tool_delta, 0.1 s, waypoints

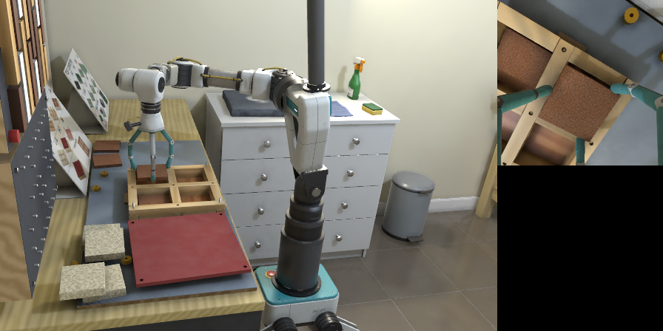R -266 703 1405, 0 100 0, -24 0 97, 105, tips 0 -56 200, 53 31 199, -52 30 199. Base. Camera 784, 3 43 90, 100 -7 0

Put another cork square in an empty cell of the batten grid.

R500498509500500500485t500505500i487496500m514496500 B500500500
